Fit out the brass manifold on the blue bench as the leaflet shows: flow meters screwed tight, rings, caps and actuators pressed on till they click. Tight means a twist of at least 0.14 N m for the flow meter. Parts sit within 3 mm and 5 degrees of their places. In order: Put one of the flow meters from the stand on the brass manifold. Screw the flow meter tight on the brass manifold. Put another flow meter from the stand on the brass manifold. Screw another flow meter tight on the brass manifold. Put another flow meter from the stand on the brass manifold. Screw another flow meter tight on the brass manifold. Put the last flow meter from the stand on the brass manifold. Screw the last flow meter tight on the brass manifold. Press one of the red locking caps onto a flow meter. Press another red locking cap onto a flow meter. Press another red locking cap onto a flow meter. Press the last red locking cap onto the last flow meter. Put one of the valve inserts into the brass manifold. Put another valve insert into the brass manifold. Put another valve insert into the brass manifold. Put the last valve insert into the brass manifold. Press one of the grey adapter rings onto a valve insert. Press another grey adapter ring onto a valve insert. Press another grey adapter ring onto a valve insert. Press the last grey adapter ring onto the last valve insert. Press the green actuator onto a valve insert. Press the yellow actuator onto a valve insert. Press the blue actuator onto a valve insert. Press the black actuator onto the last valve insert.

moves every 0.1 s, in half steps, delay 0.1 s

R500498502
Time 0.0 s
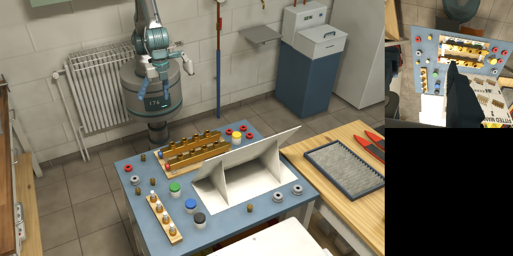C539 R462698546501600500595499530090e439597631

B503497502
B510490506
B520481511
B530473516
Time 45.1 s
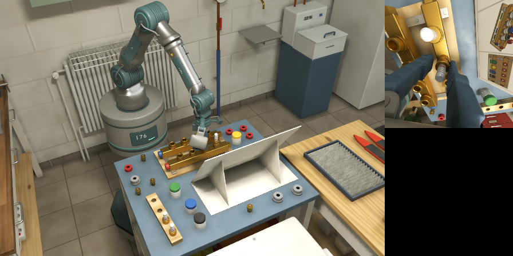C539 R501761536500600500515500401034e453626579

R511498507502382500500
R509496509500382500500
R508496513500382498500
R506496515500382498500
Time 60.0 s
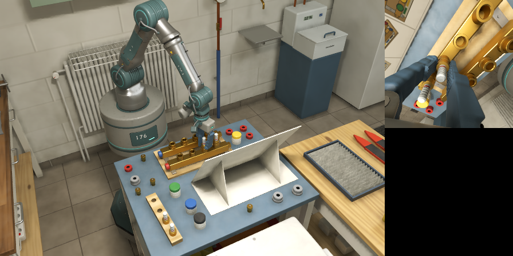C539 R499761543499600500441500581026e452624582

R509496507500614498500
R510496503500614498500
R510496501498614498500
R510496499498614498500
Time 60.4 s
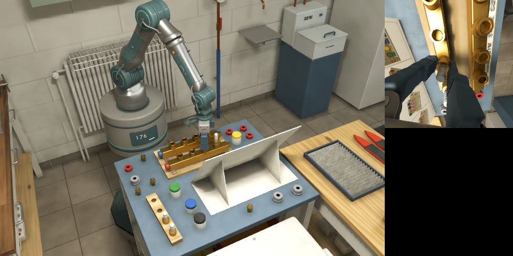C539 R502761543499600501523499597026e454625582

R507496495498614498500
R507496493496614499500
R505498491496614501500
R503496490496614501500
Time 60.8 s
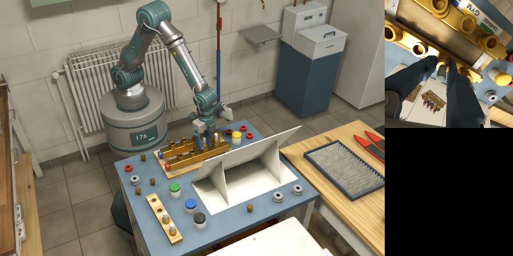C539 R504761541500600501588499547026e454626581

R499496490498614500500
R497496490498616502500
R495496491498616502500
R493496491498614502500
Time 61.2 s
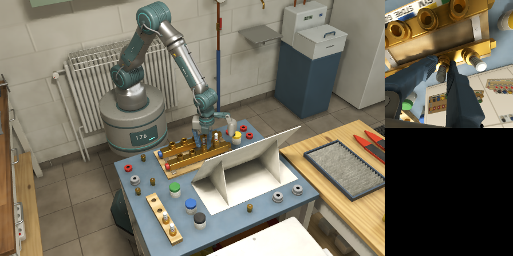C539 R504761539501600501593499463026e454626579

R489496491498614502500
R487496494498614502500
R485496496498614502500
R486496498500608502500
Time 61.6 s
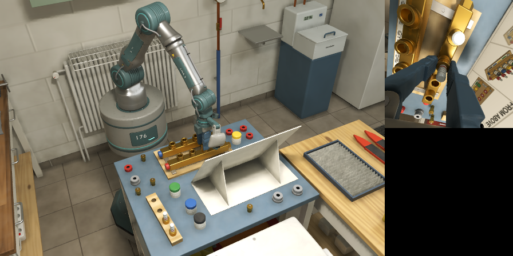C539 R502761537501600500532499405026e453626579

R488496502500596502500
R488496502500580502500
R490496503500562502500
R494496503500542502500
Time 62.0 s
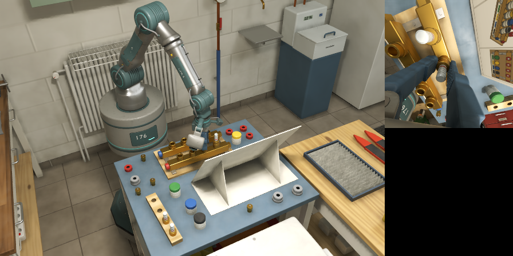C539 R500761537500600499473500404026e453625579

hold
hold
hold
R498496500502502498510
R498496500502502498509
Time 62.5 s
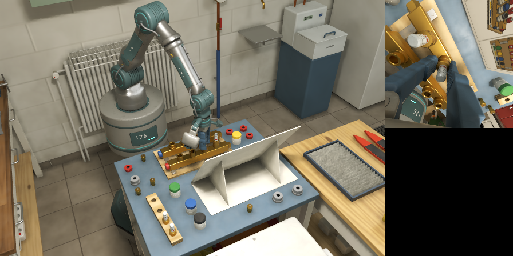C539 R500761537500600499466499406026e453625579

hold
R498498502
R498498502
hold
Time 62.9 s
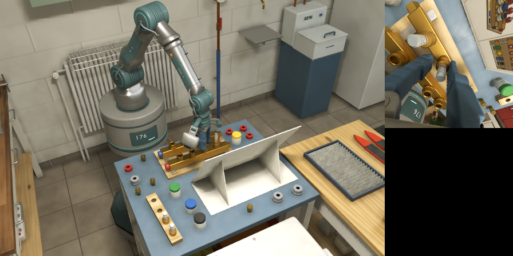C539 R500761537500600500465500406035e452625579

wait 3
R498496500
R495490497
R495464497
R496436499
R498422500
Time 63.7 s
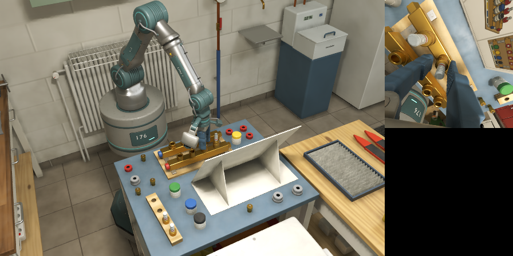C539 R500756536500600500465500406035e449622581

R495426497500496502500
R488442484500486502500
R475460467500472500500
R458476443500452500500
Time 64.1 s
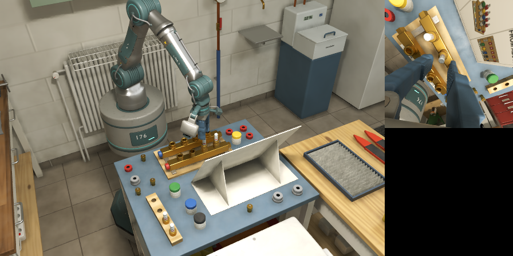C539 R498742534500600500472500404035e443619584

R441484423500434502500
R425492409500420502500
R416498402500410498500
R412504403502408498500
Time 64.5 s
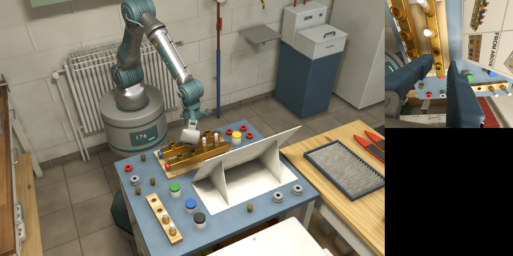C539 R485740516500600500524500403035e438620576

R412508401502408498500
R421510396501408496500
R431514390503408495500
R448518382504406497500
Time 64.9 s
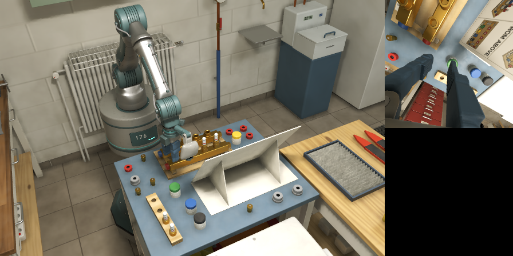C539 R468742494502600503580500441035e433627562

R465522378502406500500
R488524379498408500500
R507526384494410499500
R519530403492422499500
